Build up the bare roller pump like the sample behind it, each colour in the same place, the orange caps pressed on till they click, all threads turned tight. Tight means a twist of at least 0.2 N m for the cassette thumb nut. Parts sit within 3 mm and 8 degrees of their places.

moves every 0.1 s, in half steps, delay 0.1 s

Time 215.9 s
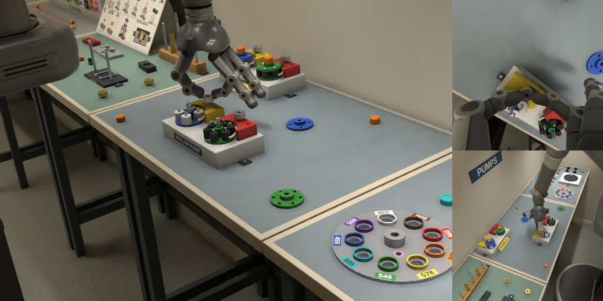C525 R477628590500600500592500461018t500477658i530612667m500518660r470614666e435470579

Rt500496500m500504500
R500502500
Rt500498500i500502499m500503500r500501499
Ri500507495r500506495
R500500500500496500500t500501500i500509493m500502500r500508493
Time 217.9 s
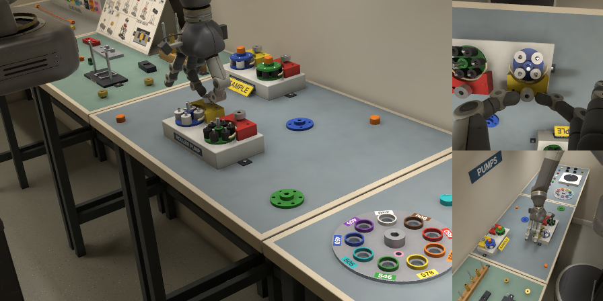C525 R477629590500600500437500578026t500474658i530625657m500524660r470624658e454468559

R500500497502386501500
R500500497500386500500
R501500498500386500500
R500500500500388500500
R501500498501390498500t500504500m500496500
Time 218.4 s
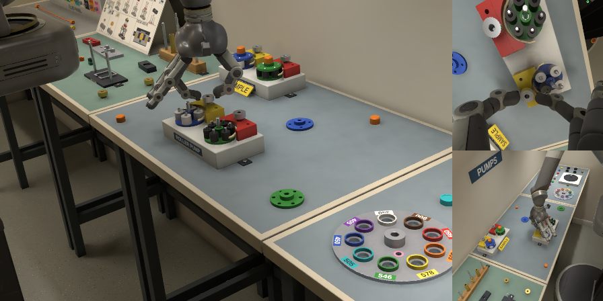C525 R477629589500600500402500478026t500474658i530625657m500524660r470624658e462470550

R500500497500404500500t500502499m500497499r500500499
R500500500500424500500t500503500m500497500r500501499
R500500500502458501500t500499500m500496500
hold
Rm500496500
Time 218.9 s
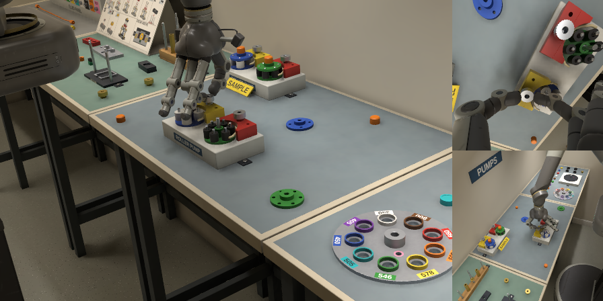C525 R477629589500600500447500415020t500476658i530625657m500520660r470622660e467473543

Rt500501499m500499499
Rt500504498i500498502m500497498r500499500
Rt500504499i500496504r500498502
Ri500495504m500496499r500497502
Ri500495504r500499500
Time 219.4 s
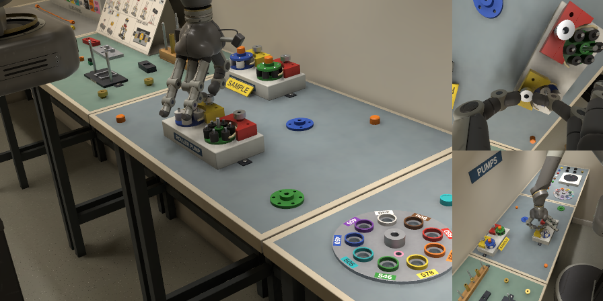C525 R477629589500600500447500415018t500476657i530623659m500518659r470619662e467473543

Ri500496503
Ri500495504m500496498r500502498
R500502500500504500500i500495504
R500502500500532500500
R500502500500562500500
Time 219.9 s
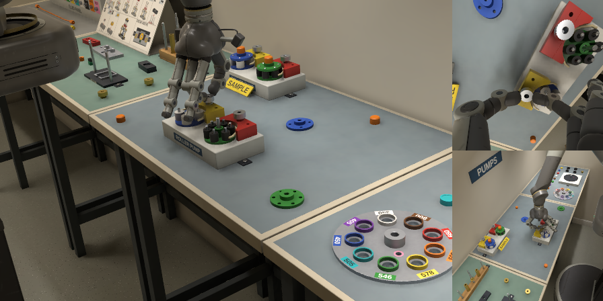C525 R477628589500600500446500416018t500477658i530615665m500518660r470613667e467472543

R499502502498590499500
R499502502497608500500
R499502502500616500500
R499502502500616500500
R502502501500616500500
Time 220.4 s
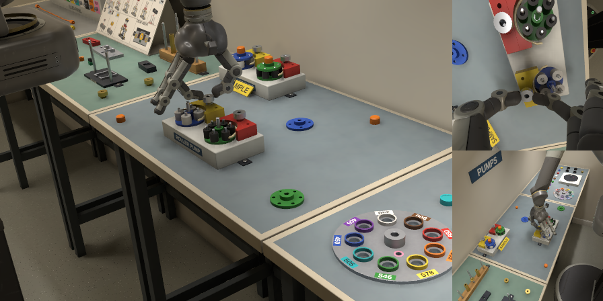C525 R477629590500600500401500486018t500477657i530614666m500518659r470612667e461470550

R502502501500616500500
R502502501500616500500e470496537
R502502501500616500500
R502502501500616500500
R503502500500614500500
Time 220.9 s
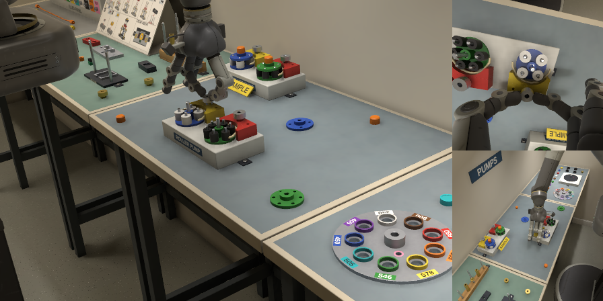C525 R476629590500600500444500583018t500477657i530614666m500519659r470612667e454468559

R503502500500614500500
R503502500500616500500
R504502498500616500500
R504502498500616500500
R504502498500616500500
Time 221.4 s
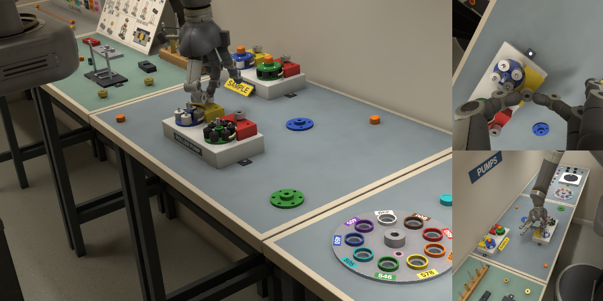C525 R477629590500600500548500588018t500477657i530614666m500519659r470612667e447468567

R502502497500616500500
R502502497500616500500
R502502497500612500500
R501502496500598500500e468512536
R500502497500578500500t500502499m500496499r500504497
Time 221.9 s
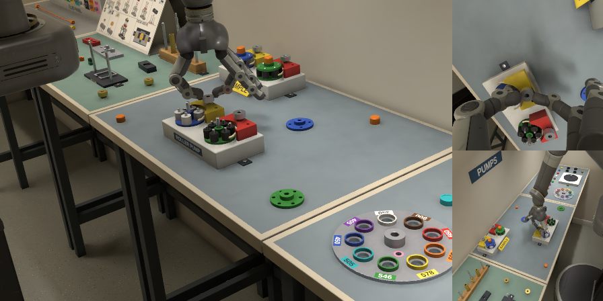C525 R477629590500600500600500497018t500477658i530614666m500519659r470612667e439469575

R501502498498544499500t500501500m500499500r500502499
Rt500499500m500501500r500501500
Rt500498500m500503500
Rt500497500m500504500
Rm500503500
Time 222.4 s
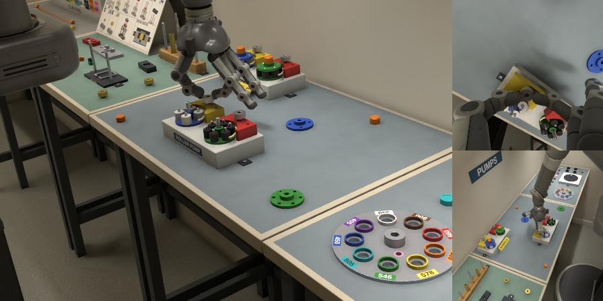C525 R477629590500600500592500461020t500476658i530614666m500519659r470613667e435471580

Rt500498500
Ri500501499m500501500
R500500500500494500500i500506496r500507495
R500500500500468500500t500500501i500508493
R500500500500438500500i500508493
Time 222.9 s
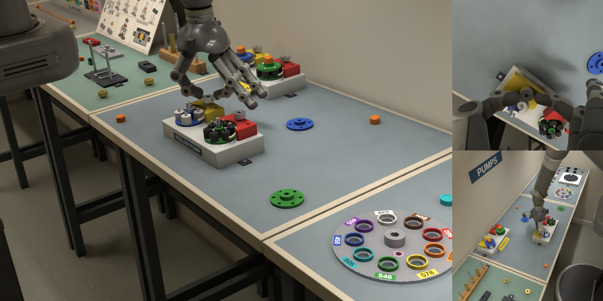C525 R477629590500600500594500466025t500474657i530616664m500522659r470614666e435471580

R500500500500412500500t500501500i500506495r500505496
R500500500502394501500m500501501r500505496
R499500502502386501500i500502498r500505496
R500500503500386500500i500501499r500505495
R500502497500386500500r500504496
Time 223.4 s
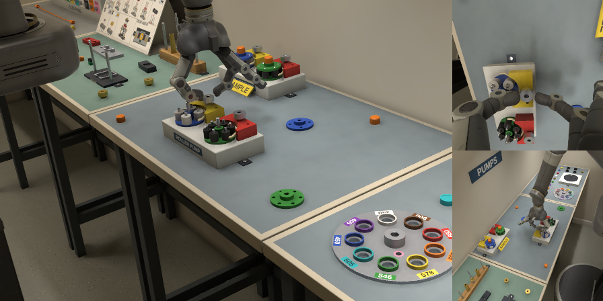C525 R477628590500600500583500556025t500475657i530624658m500523660r470621661e443469572

R500502497500386500500t500499501r500504496
R498500499500386500500
R497500500500386500500
R500500500500386500500
R500500500502386501500
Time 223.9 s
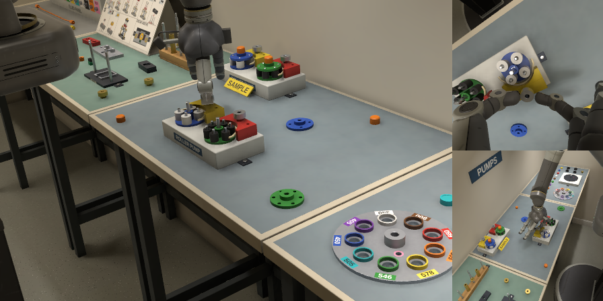C525 R477629590500600500487500599025t500474658i530625657m500523660r470621661e450468564

R498500499502388501500
R500500497500388500500
R498500499500386500500
R498500499500386500500
R500500497500386500500e521506473
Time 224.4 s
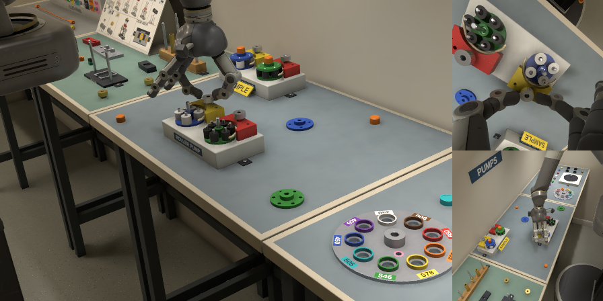C525 R476629590500600500406500533025t500474658i530625657m500523660r470621661e458469555

R500500497500386500500
R501500498500388500500
R501500498500390500500t500504500m500496500r500504496
R501500498500404500500t500502499i500499501m500497499r500503497
R501502498502424501500t500504498i500493506m500494497r500500499
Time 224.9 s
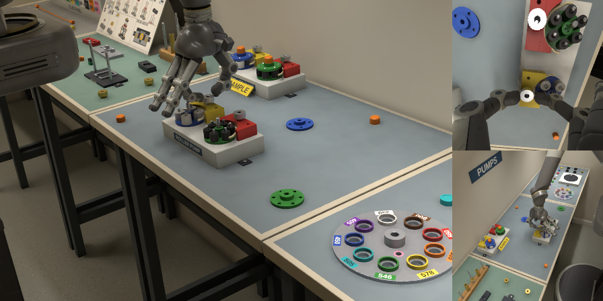C525 R477629589500600500426500432023t500476658i530625657m500522660r470620661e465471546

R500500500502458501500m500496498r500498502
R498500499500488500500i500492506
Rt500503499i500493505m500497499
Rt500504499i500493505m500496499r500500499
Ri500493505m500495499r500499501
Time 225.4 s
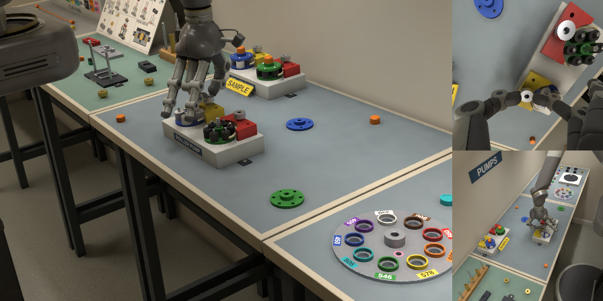C525 R477629589500600500447500415018t500477657i530615665m500519659r470617664e467473543

Rt500505498i500493505m500494498r500498501
Rt500506498i500493504m500493498r500499500
Rt500507497i500494504m500492497r500499501
R498502499500506500500i500495503
R498502499500532500500t500508497i500499501m500491496r500504497
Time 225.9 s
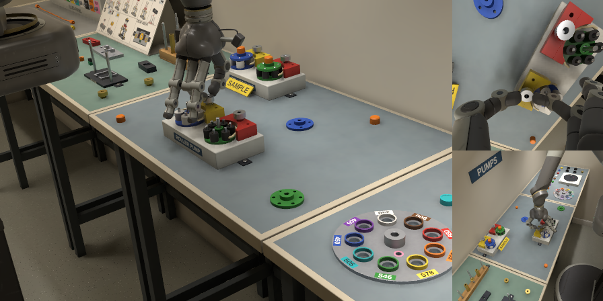C525 R477629589500600500446500416018t500477658i530605671m500518659r470609669e467473543

R497502500500562500500i500502499m500490496r500504497
R497502500500590500500t500509496m500489495
R499502502500608500500r500504497
R499502502499616502500m500488494
R499502502500616500500e470492540
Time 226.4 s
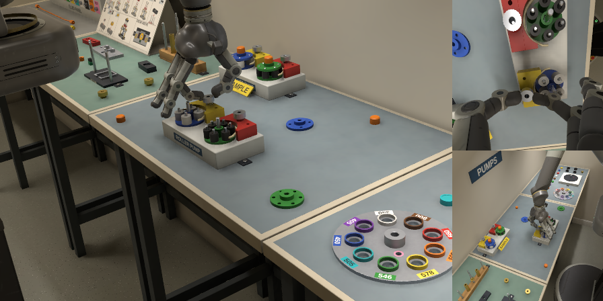C525 R477629589500600500403500475018t500477658i530606671m500519659r470612668e463471548

R500504503500616500500t500510495i500499500m500486493r500502498
R500502503500616500500
R502502501500616500500t500511494i500498501m500485492r500501499
R502502501499616502500
R503502502499616502500t500512494i500497502m500483491r500503498
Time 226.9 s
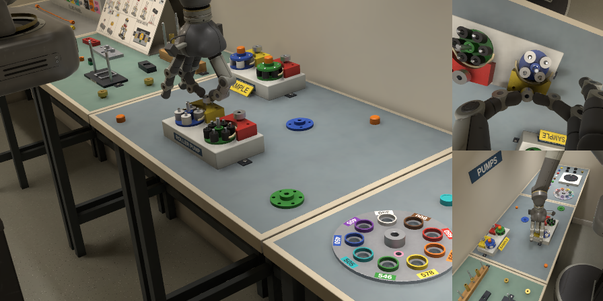C525 R476629590500600500434500575018t500478658i530605671m500519659r470609670e456469557

R504502501500616500500
R504502501498616499500t500513493i500497502m500482490r500503498
R504502501498616499500
R504504498500616500500i500497501m500480489r500500499e470502535
R504504498501616498500
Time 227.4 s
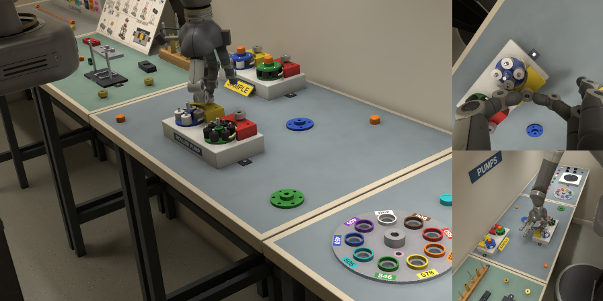C525 R477629590500600500538500593018t500478658i530601673m500519659r470611668e449468565

R505504497498616499500t500514492i500497501m500479488r500499501
R504504495500618500500t500515492i500497501m500478488
R504504495500616500500
R502504494498614499500i500497502r500502499
R502504494498598499500
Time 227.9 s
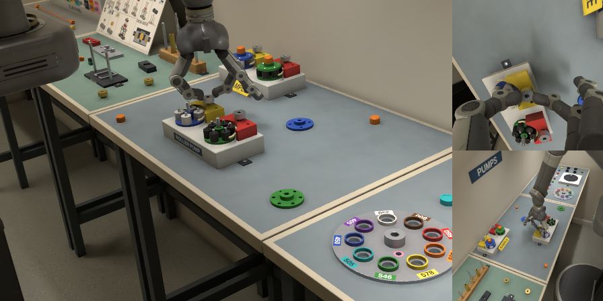C525 R477629590499600500600501508017t500478658i530597675m500519659r470607671e440469574

R501504496500576500500t500511494i500499501m500483491
R501504496500544500500t500504498i500500499m500494497
Rt500499500i500501499m500501500
R501504496498502499500t500498500m500502500r500499500
Rt500496500m500504500
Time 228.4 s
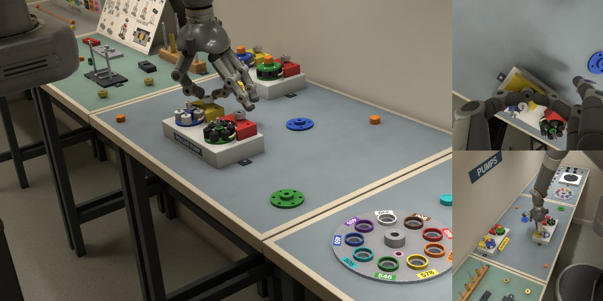C525 R477629590499600500592501461018t500477658i530596675m500519659r470608670e436471579

hold
Rt500497500r500498502
Rt500498500
R500498500500494500500r500497502
R500498500500468500500i500512494r500508494
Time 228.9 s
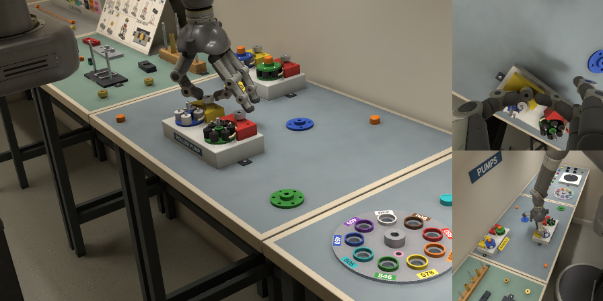C525 R477629589500600500592500462026t500473658i530596675m500523659r470605672e435471579

R499500502500438500500t500501501i500520489m500501501r500515489
R500500503502410501500t500501500i500520488r500516488
R502500501502392501500i500514490r500512491
R502500501500386500500i500507494r500507494
R499500502500386500500i500505496
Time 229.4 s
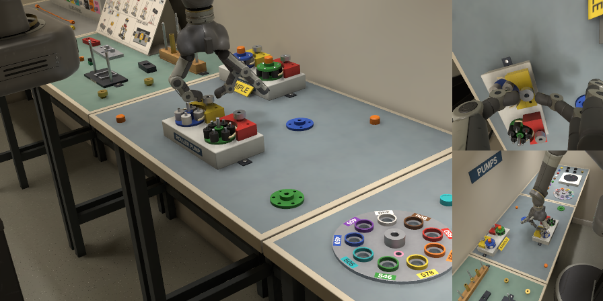C525 R477629590500600500593500536026t500474658i530618663m500523660r470621660e441470573

R498504496500384500500i500505496r500502498
R498504496503384500500t500499501i500505496
R498500499503386500500i500504496
R497498500500386500500
R500500500500386500500i500503497
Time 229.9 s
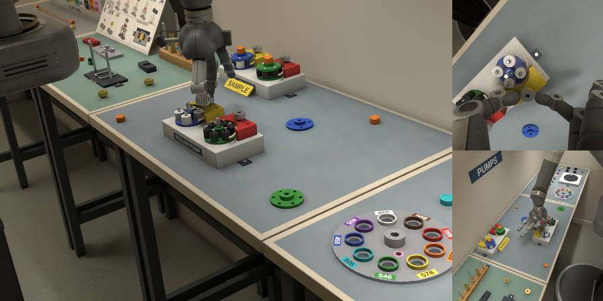C525 R477629590500600500508500600026t500474658i530622660m500523660r470624657e449469565

R501500498500386500500i500505496
R500500497500386500500
R498500499500386500500i500503497e523504475
R498500499500386500500
R498500499500386500500
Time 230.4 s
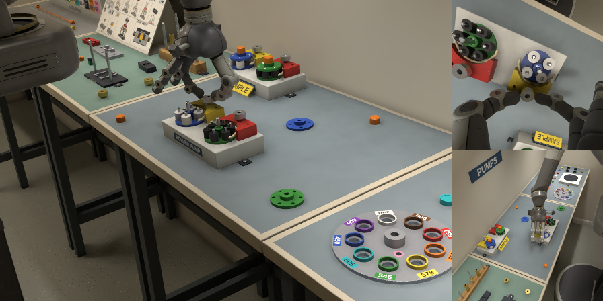C525 R477629590500600500414500551026t500474658i530625657m500523660r470624657e456469557

R500500497500386500500
R500500497500386500500
R501500498500386500500
R501500498500388500500t500504500m500496500
R501502496500404500500t500504499i500498502m500495498r500499501
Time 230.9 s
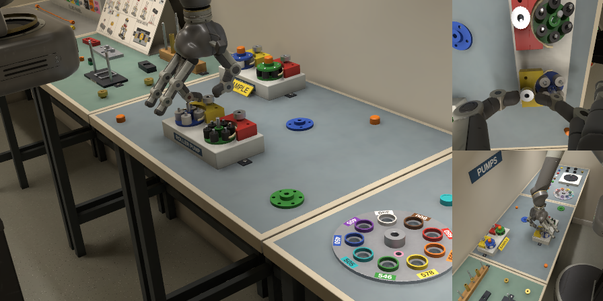C525 R477629590500600500416500446025t500474658i530625657m500523660r470624657e464471547

R501504498500426500500t500508497i500493506m500488495r500493506
R499500502500458500500i500493506
R497500500500486500500t500505498i500492506m500493498r500492506
Rt500506498i500493506m500492497r500493505
Rt500506497i500493505m500491496r500493505
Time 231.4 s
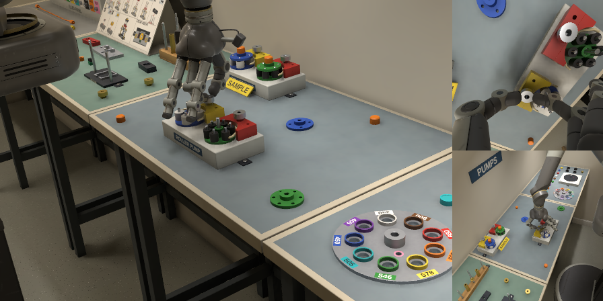C525 R477629589500600500450500413018t500477658i530617663m500519659r470616664e468473542

Rt500508496m500490495r500494504
Ri500499501m500489495r500495503
Rt500509496i500497501m500488494r500496502
hold
R497502500500508500500t500510496i500499501m500486494r500498502
R496502499500534500500t500510495i500497502m500486493r500498502
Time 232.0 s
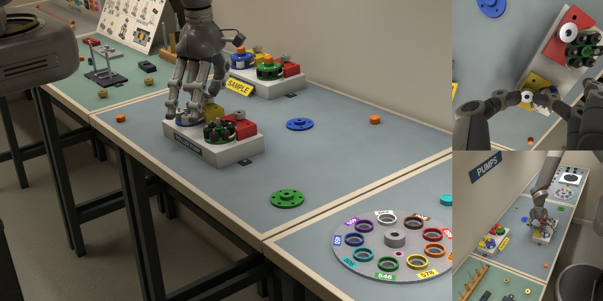C525 R477629589500600500450500414018t500477658i530609669m500519659r470608669e468473542

R496502499499564502500i500495503m500485492r500497502e484492523
R496502502499592502500t500511495i500499501m500484492r500497502
R496502502500610500500t500511494i500498501m500483491r500497501
R496502502500616500500
R498504503500618500500t500512494i500500499m500482490r500497501
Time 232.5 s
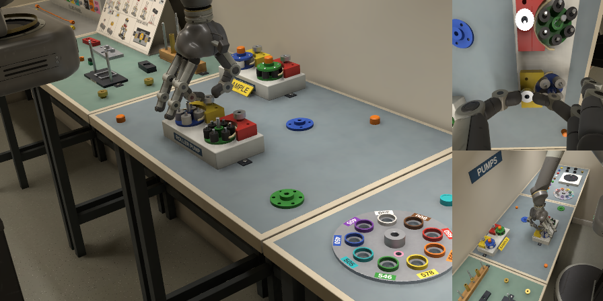C525 R477629589500600500408500462018t500478658i530608670m500519660r470604672e463471548

R498504503500618500500i500498501m500481490r500497501
R500502503500618500500t500513493i500496502m500480489r500497502
R500502503500620500500i500494503r500497502
R502504504500620500500t500514493i500495503m500479488
R503504502500618500500i500495502m500478487r500497501
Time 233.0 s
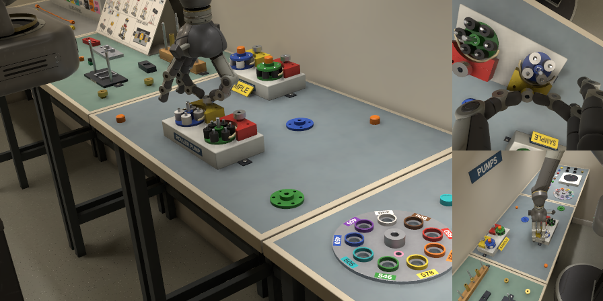C525 R476629590500600500425500566018t500478658i530602673m500519660r470600674e456469556

R503502502500618500500
R504502501500618500500t500515492i500496502r500497501e470500537
R506504499500618500500
R506504499500618500500
R505502497500616500500
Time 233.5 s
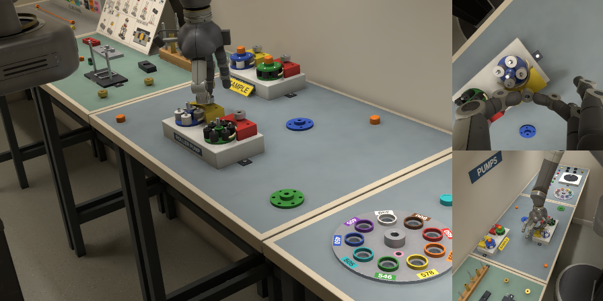C525 R476629590500600500525500597018t500478658i530597676m500519660r470596675e449468565

R505502497498602499500
R505502497498580499500i500499500m500477486r500499501
R504504495500548500500
hold
hold
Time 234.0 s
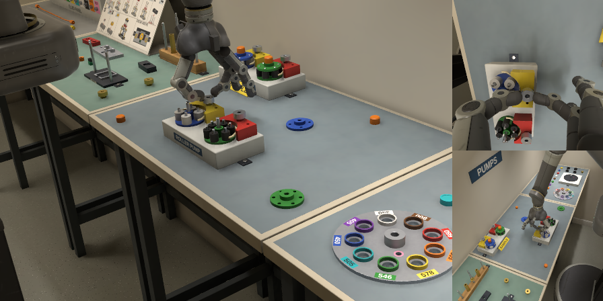C525 R477629590499600500586501550018t500478658i530595676m500519660r470596676e443469571

R504504495501524498500
R504504495501542498500
R504504495500532500500
R504504495500514500500
hold
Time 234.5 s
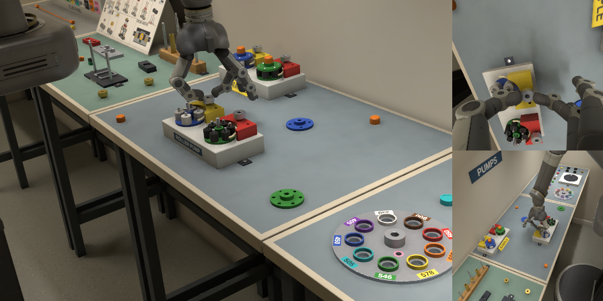C525 R477629590499600500594501533018t500478658i530595676m500519660r470595676e442469572

hold
Rt500507496m500487493
Rt500500501m500499500
Rt500498500m500501500
Rt500497500m500503500
Rt500496500m500504500
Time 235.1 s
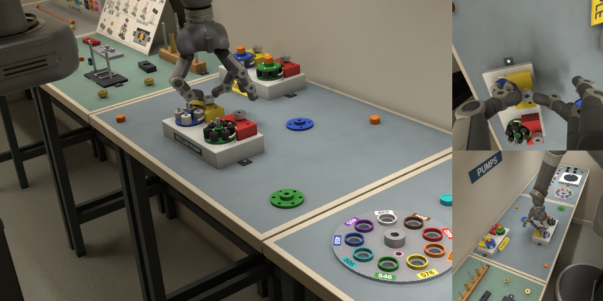C525 R477629590499600500595500532018t500478658i530595676m500519660r470595676e442469572

Rm500504500
Rt500497500m500502500
hold
hold
hold
R500488500t500497500i500513493m500502500r500513493
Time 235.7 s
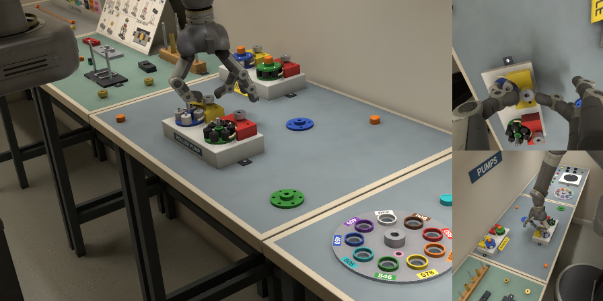C525 R477629590499600500595500531027t500473658i530595676m500523660r470595676e442469572

R506478499t500498500i500517491r500517491
R525480497500494500500t500499500i500517490r500517490
R548488495500488500500i500515490r500516489
R579496491500482500500i500513490r500513490
R604498491500478500500i500511492r500510492
